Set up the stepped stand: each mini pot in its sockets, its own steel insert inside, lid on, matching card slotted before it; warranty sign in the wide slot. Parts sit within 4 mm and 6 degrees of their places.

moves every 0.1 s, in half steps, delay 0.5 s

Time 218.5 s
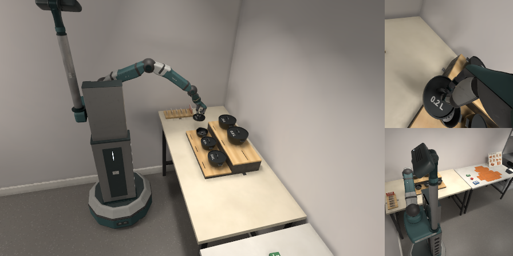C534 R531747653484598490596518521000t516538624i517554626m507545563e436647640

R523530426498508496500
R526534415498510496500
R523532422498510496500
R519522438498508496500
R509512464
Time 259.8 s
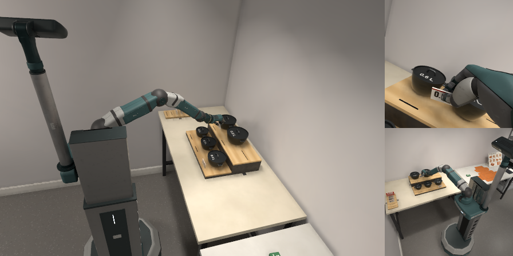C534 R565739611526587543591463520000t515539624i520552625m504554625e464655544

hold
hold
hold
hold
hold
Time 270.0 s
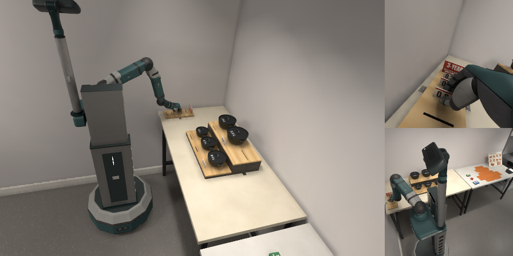C534 R482777717509588546597481518014t515532624i521561626m504561625e428654666

Rm500495500
Rt500504500m500495500
R500494500t500502499i499499499m500500499
R500486500t500506497i499496498m500499498
R502478498t501510496i499494497m500498498
R504476494500500498500t501509497
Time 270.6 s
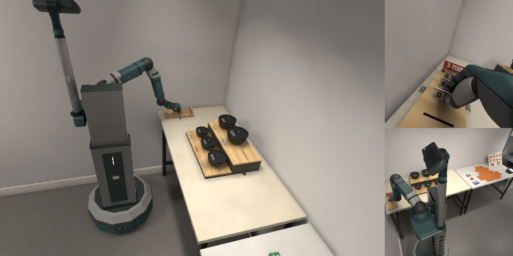C534 R482777716509588546597481518003t515536624i521553625m504556626e428654666

R512470484498500492500
R523460470498500486500
R529456463496500482500
R527462465496500482500
R520474476496500488500
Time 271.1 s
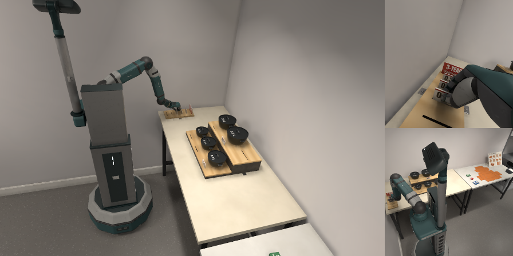C534 R483774716509588546597481518000t515538623i521552625m504553625e427652666

R508488488498500494500
hold
hold
hold
B497500500
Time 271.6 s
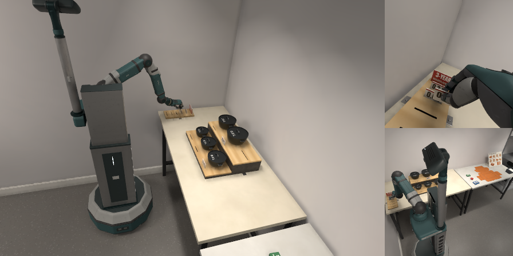C534 R489764709519588544593470519000t515538624i521552625m504553625e427646660

B489500500
B478500500
B466500500
B456500501
B447500501
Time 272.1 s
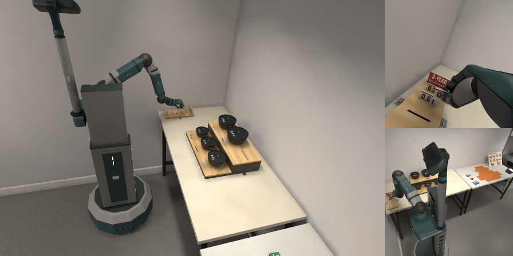C534 R490763708522587543593468519000t515538624i521552625m504553625e427645659

B441500501
B436500501
B434500501
B433500501
B435500501
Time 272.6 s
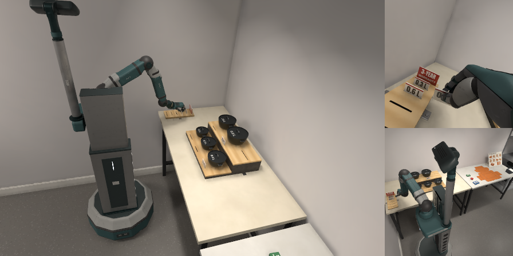C534 R494763692522587543593468519000t515538624i521552625m504553625e431645646

B440500501
B447500501
B455500500
B465500500
B476500500
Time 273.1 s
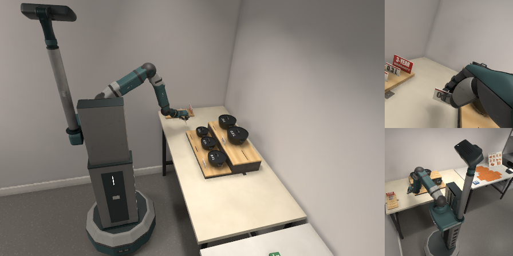C534 R503763659521587544593468520000t515538624i521552625m504553625e439645614

B489500500
hold
hold
hold
hold
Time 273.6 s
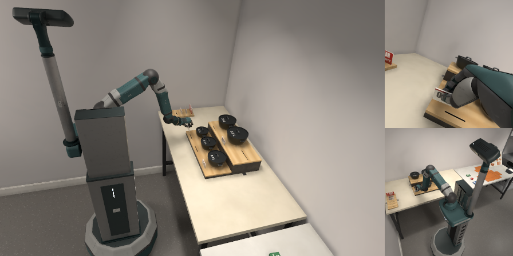C534 R509763635521587544593468520000t515538624i521552625m504553625e446645588

R506502484500502498500
R513506470498504496500
R517512460498506496500
R517520460498506496500
R511528470498504496500
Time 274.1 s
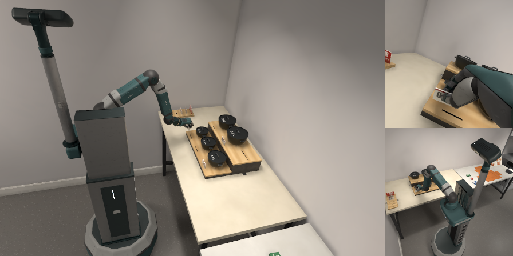C534 R510763634521587544593468520000t515538624i521552625m504553625e447645586

R508528484
R504524492
R502514496
R498508496
R494502498
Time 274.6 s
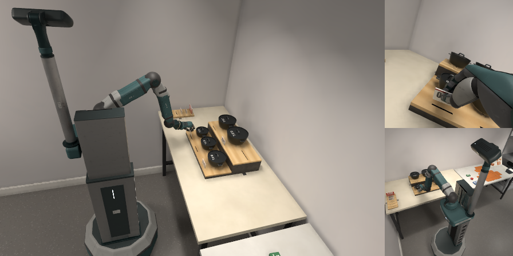C534 R513766626526587541592465516000t515538624i521552625m504553625e450647583

R492502498
R492502498
R494502502
R496502506500498500500
R500502510500498498500
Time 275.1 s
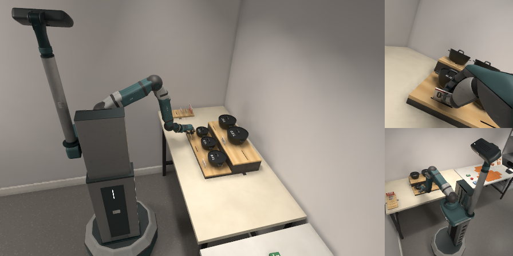C534 R514771624527587541592464516000t515538624i521552625m504553625e452652583

R504502510502498496500
R506504508504500494500
R506506504504500494500
R508508500506500492500
R508510498506502488500
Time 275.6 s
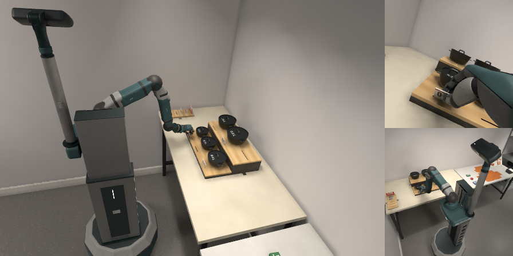C534 R512771625526587541592464517000t515538624i521552625m504553625e452652583

R508512496506502488500
R506512496504502492500
R504508496502502496500
hold
R502502500500500498500
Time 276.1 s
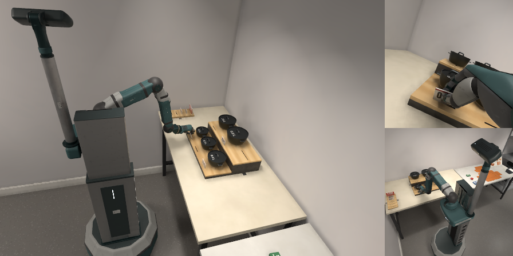C534 R514772626532584544589458515000t515539623i521552625m504553625e453655584

hold
hold
R500500500t500505498i500494498m500499499
R502498500t500502500i500498500m500499500
R502498500t500499500i500501500m500501500
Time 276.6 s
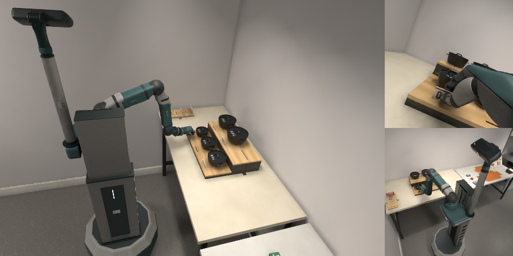C534 R515774625537581546587453514000t516539623i521553625m504553625e455660584

Rt500497500i500503500m500503500
Rt500496500i500506500m500505500
R500498498i500504500
R502486486504502496500i500504500m500505500
R504470478506504494500
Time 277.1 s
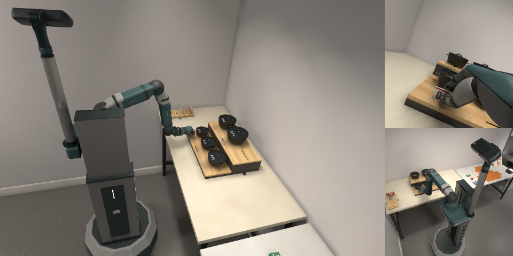C534 R515774625537581546587453514001t516538624i521554626m504553625e455660584

R502466490504502498500t500499500i500502500
R500468514500500506500
R499472544498496518500
R497474570496494526500
R496478582495492532500
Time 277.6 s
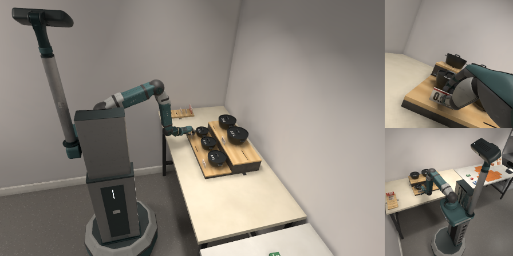C534 R516772623539579547586451512011t516534624i521559626m504560625e455659583

R494482584495494532500
R493492572494496526500
R495500552494496520500
R499502528t499499501
hold
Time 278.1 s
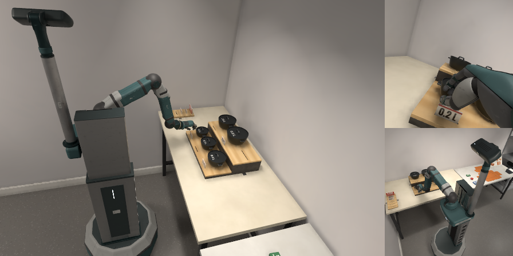C534 R515764633527584547592463514013t516533624i521561626m504561625e451650584

hold
hold
hold
B506500500
B517500500
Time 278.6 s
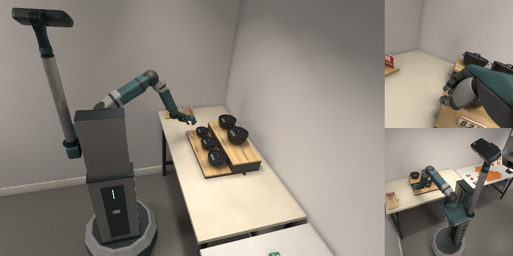C534 R514763647509589544596481519014t515533624i521561626m504561625e446647589

R498500504 B529500500
B539500500
B549500500
B557500500
B562500500
B565500500
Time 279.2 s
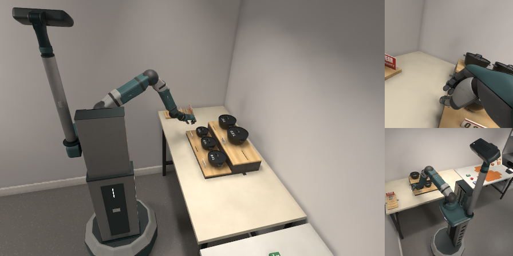C534 R512763651509589545596480519014t515532625i521561626m504561625e445647592

B566500500
B565500500
B561500500
B555500500
B547500500
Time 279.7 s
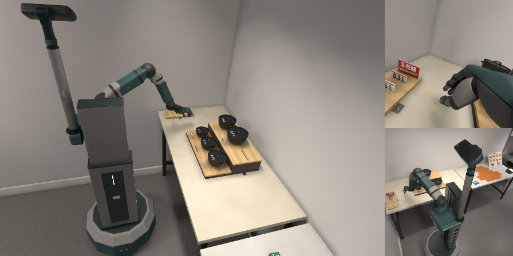C534 R505763679509589544596480519014t515532625i521561626m504561625e438647618

B537500500
B526500500
B514500500
hold
hold
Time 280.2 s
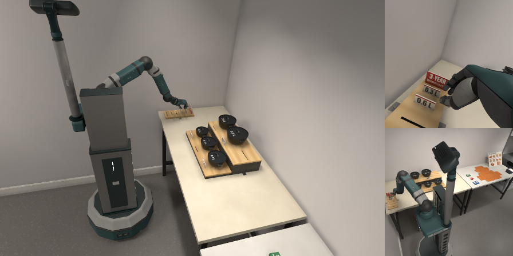C534 R496763710509589544596480519014t515532625i521561626m504561625e429647650

hold
hold
hold
hold
hold
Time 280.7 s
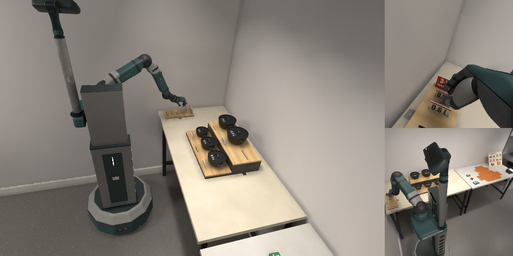C534 R494763719509589544596480519014t515532625i521561626m504561625e426647662

R500520500
R500540500
R500552500500502502500
R500552500
R498542500
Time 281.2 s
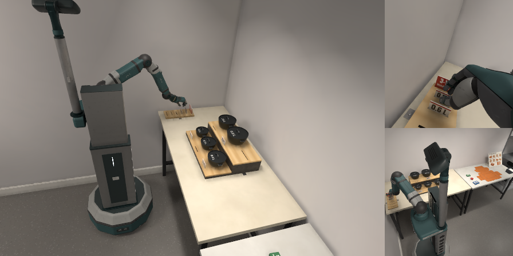C534 R493763719509589544596480519014t515532625i521561626m504561625e426647662

R500528500
R500514500
hold
hold
Rt500506500i500494500m500495500
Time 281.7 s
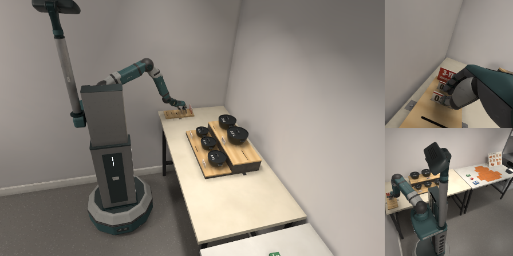C534 R493774719509589544597482518014t515532625i521561626m504561625e429655663

R500500500500500500500
Rt500506499i500494499m500495500
Rt500506499i500493499m500495500
R500498500t500505500i500495500m500495500
R500490500t501500500i499500500m500497500
R500480500t501504498i499498498m500500499
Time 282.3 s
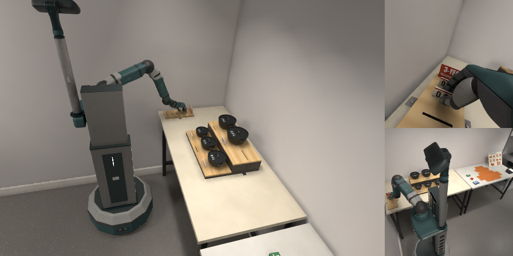C534 R493777719509589545597481518012t515533625i521560626m504560625e430658664

R502472500t501509496i499496497m500499498
R506464500500500498500t501512495i500494497
R522450504500500496500t501510497i500494498m501497499
R544438507500500494500
R564436511498500492500t501508497
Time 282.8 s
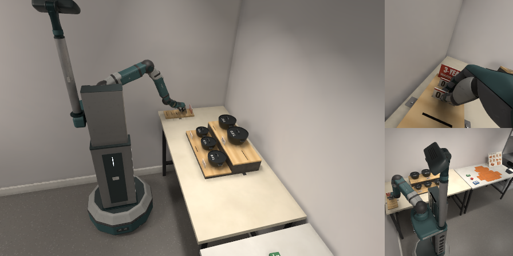C534 R493776719509589545597481518001t515538625i521553626m504554626e429657664

R576440513498500490500
R584444512498500488500
R586450512498500486500
R588454512496498486500
R588460510496500486500
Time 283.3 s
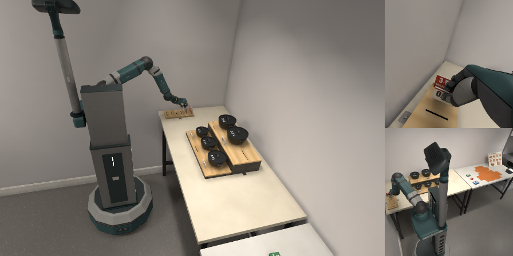C534 R499765720511589545596479518000t515540624i521553625m504554625e428651662

R576472509498500488500
R556484507498500490500
R530494503
R510498500
hold
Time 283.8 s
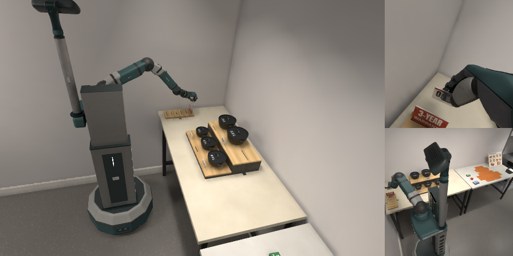C534 R521750724520589542593469520000t515540624i521553625m505554625e431653659

hold
hold
B495500500
B485500500
B473500500
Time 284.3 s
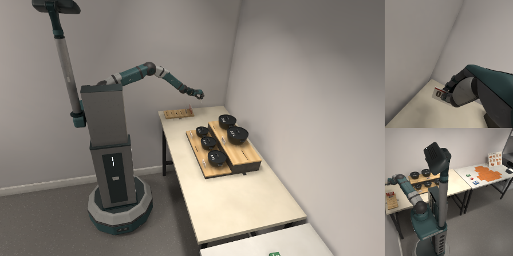C534 R533746725526588540591464521000t515540624i521553625m505554625e434660659

B462500500
B454500500
B446500500
B440500500
B435500500
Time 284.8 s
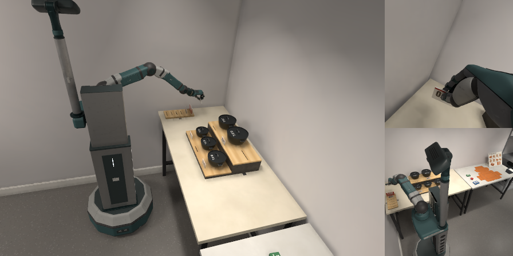C534 R534746722526588540591464521000t515540624i521553625m505554625e434659656

B433500500
B432500500
B434500500
B437500500
B442500500
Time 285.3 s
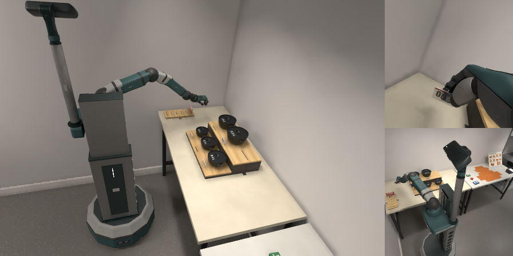C534 R542746695526588540591464520000t515540624i521553625m505554625e441659631

B449500500
B458500500
B468500500
B478500500
B489500500
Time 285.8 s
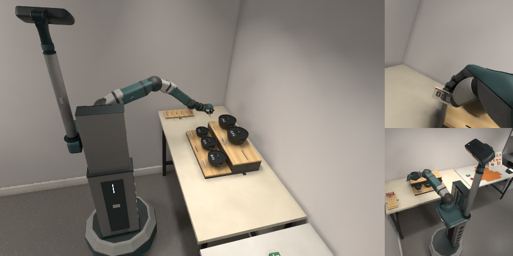C534 R551746661526588541591464520000t515540624i521553625m505554625e451659597

hold
hold
R500500500
Ri499495498m500497498
hold
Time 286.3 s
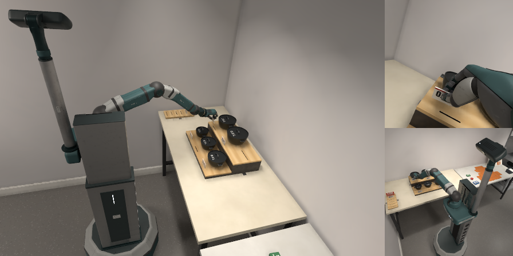C534 R556746643526588541591464520000t515540624i521553625m505554625e456659577

hold
R504502486498500500500
R507504472494502500500
R509510464494502500500
R507516466494502500500
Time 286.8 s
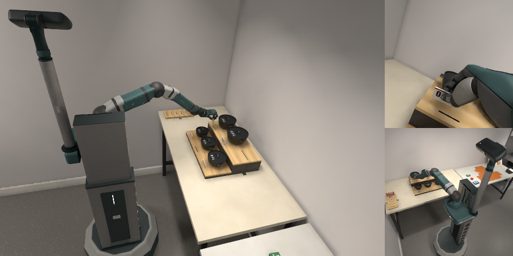C534 R556746643526588541591464520000t515540624i521553625m505554625e456659576

R506524474494500500500
R506526484496500500500
R502522492
R500514498
R496508498
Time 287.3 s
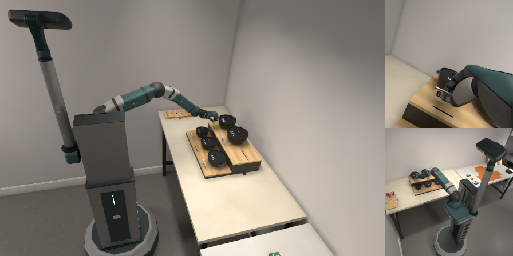C534 R558748637526589537591464521000t515540624i521553625m505554625e457659575

R494502498
R492500498
R492502500
R494502502
R496502506
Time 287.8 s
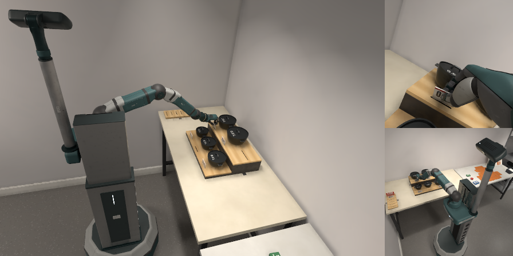C534 R558753634527590535591465521000t515540624i521553625m505554625e459662574

R500504510500498498500
R504504510502498496500
R506506506504500494500
R508508504504500492500
R508512500506500490500
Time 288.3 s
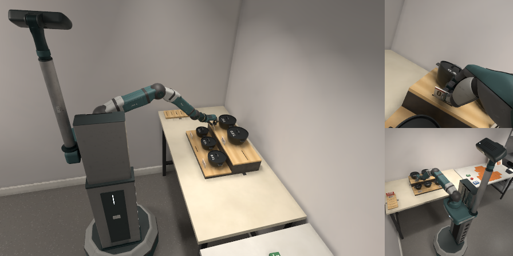C534 R557753634526590535591465521000t515539624i521553625m505554624e458661574

R508514498506502490500
R508514494506502490500t500508498i500494498
R506514494504502492500
hold
R502504498502500498500
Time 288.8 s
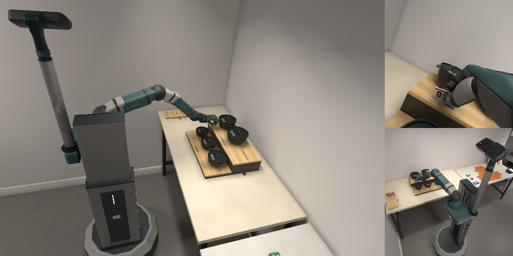C534 R558754636531587538589459521000t515540623i521553625m505554624e459663575

hold
hold
Rt500505498i500494498m500497499
R500502502t500502499i500498499m500499499
Rt500499500i500501500m500501500
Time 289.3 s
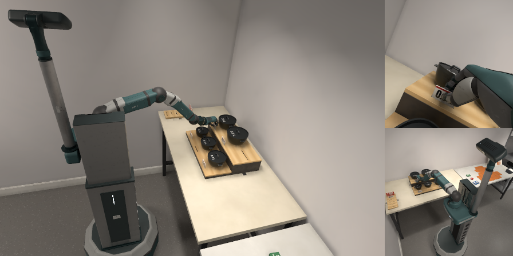C534 R560756635537584541586453518000t515541624i521555626m505554625e460667574

Rt500497500i500503500m500503500
R502500500t500495500i500505500m500505500
R502496498t500493501i500505500m500505500
R502482484502502496500t500495501
R500468474504504492500
R480470486504502500500
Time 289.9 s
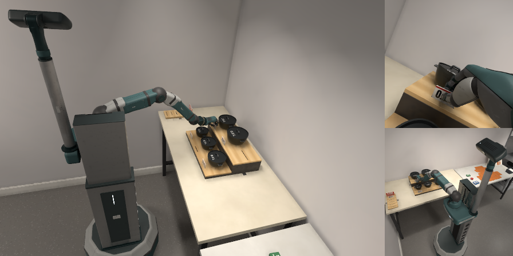C534 R560756635537583541586452518001t515540624i522556626m505555625e460667574

R454482505502500512500i500499500
R424494519500498524500
R404504528499496530500
R397514532499496532500
R401524532497496532500
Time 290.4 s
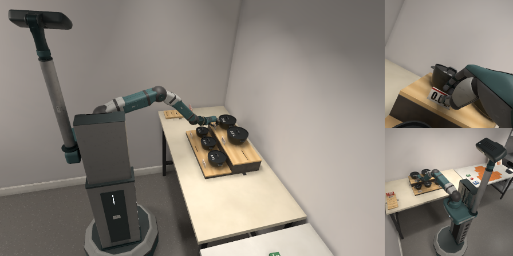C534 R560753632540582542585450516013t515533625i522562626m505561625e460664573

R422532525496498526500
R448534519498498518500
R472524511
hold
R498500502
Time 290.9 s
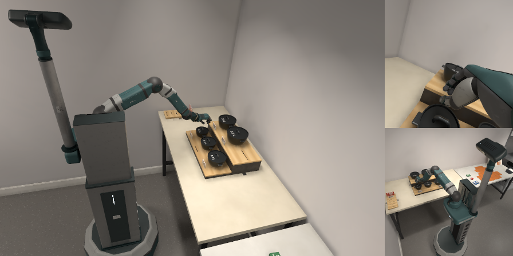C534 R540752636523587543593467518013t515532625i522561626m505561625e453650576

hold
hold
B505500500
B515500500
B527500500
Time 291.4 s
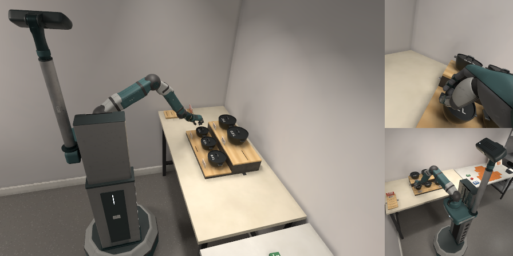C534 R527759640510590542596480519013t515532625i522561626m505561625e450649579

R498502504498500500500 B537500500
B547500500
B554500500
B560500500
B564500500
B567500500
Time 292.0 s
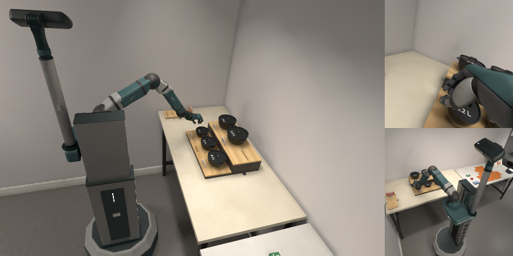C534 R526758646510590542596480519013t515532625i522561626m505561625e449649585

B568500500
B567500500
B563500500
B557500500
B550500500
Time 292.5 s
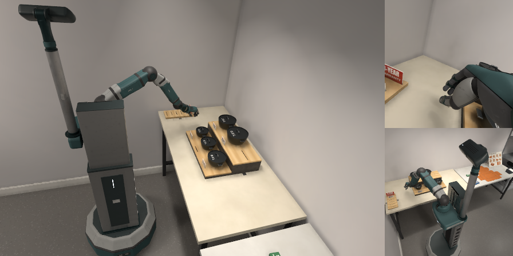C534 R518759674510590542596481520013t515532625i522561626m505561625e441649613

B543500500
B533500500
B522500500
B511500500
hold
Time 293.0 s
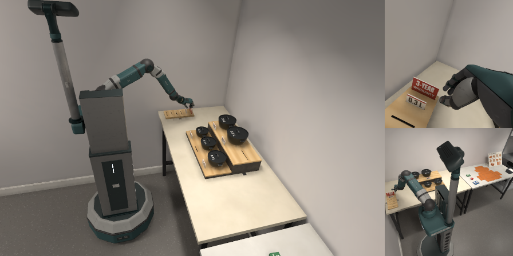C534 R508759708510591541596481520013t515532625i522561626m505561625e432649646

hold
hold
hold
R500518500
R500536500
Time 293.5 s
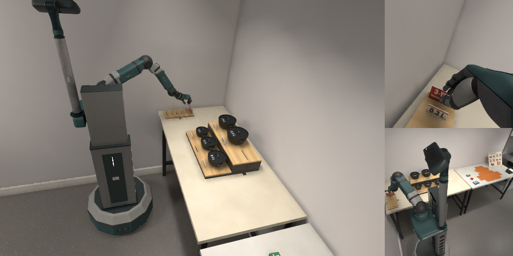C534 R504759723510591541596481520013t515532625i522561626m505561625e427649661

R500552500502502500500
R498558502
R498554500
R500546500
R500536498
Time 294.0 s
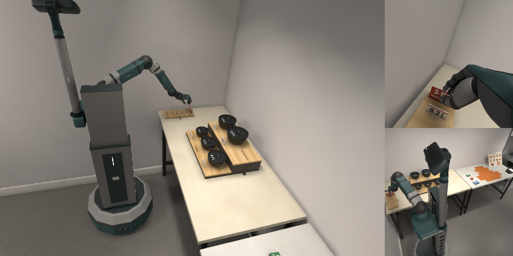C534 R504760722510591541596481520013t515532625i522561626m505561625e428650661

R500524498
hold
R500504500
hold
Rt500506500i500494500m500495500
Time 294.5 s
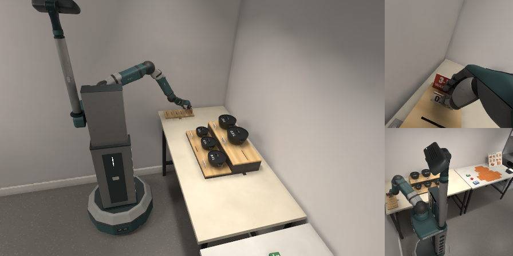C534 R504774723510590542596481519013t515532625i522561626m505561625e431661663

hold
Rt500506500i500493500m500495500
Rt500506500i500494500m500495500
R500494500t500505499m500495500
R500484500t500503499i499496499m499500500
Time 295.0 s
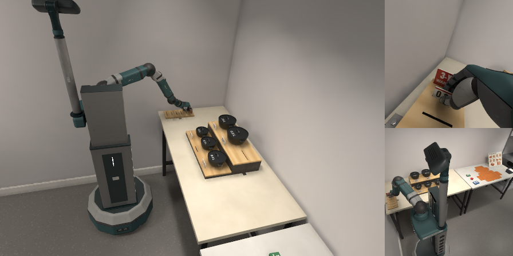C534 R504777722510590542596481519013t515532625i522561626m505561625e432663664

R496476494t500507498i499494498m500500499
R494472486500500498500t501511496i499492497m500498498
R485466468500500492500t501513495m500497498
R475458446498498488500m500496498
R467450429496498484500i499492497
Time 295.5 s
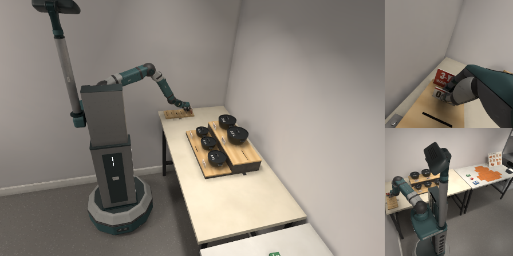C534 R504777722510590542596481519000t515539625i522554627m504554626e432663664

R463446421496498482500
R465450427496500482500
R471460443496500486500
R481474462498500492500
R492490482498500496500
